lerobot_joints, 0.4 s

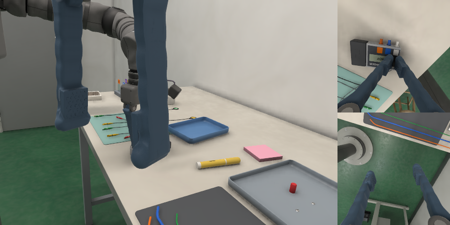R joints 105 81 -94 119 -125 123 -46, 399 -420 242, 0 0 -100, 67 -74 0, 85. L joints 79 13 -98 96 -130 97 6, 461 -30 38, 0 -1 -100, -75 -66 1, 4. Camera 411 -622 320, 19 93 -31, 98 -19 5
{"right_j1.pos": 105.3, "right_j2.pos": 81.4, "right_j3.pos": -93.9, "right_j4.pos": 119.2, "right_j5.pos": -125.1, "right_j6.pos": 122.8, "right_j7.pos": -46.5, "right_grip.pos": 69, "left_j1.pos": 79.4, "left_j2.pos": 13.2, "left_j3.pos": -97.7, "left_j4.pos": 95.6, "left_j5.pos": -130.4, "left_j6.pos": 96.6, "left_j7.pos": 6.2, "left_grip.pos": 3}

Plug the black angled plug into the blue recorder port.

{"right_j1.pos": 105.3, "right_j2.pos": 81.4, "right_j3.pos": -93.9, "right_j4.pos": 119.2, "right_j5.pos": -125.1, "right_j6.pos": 122.8, "right_j7.pos": -46.5, "right_grip.pos": 69, "left_j1.pos": 79.4, "left_j2.pos": 13.7, "left_j3.pos": -97.9, "left_j4.pos": 94.8, "left_j5.pos": -130.1, "left_j6.pos": 96.3, "left_j7.pos": 5.2, "left_grip.pos": 0}
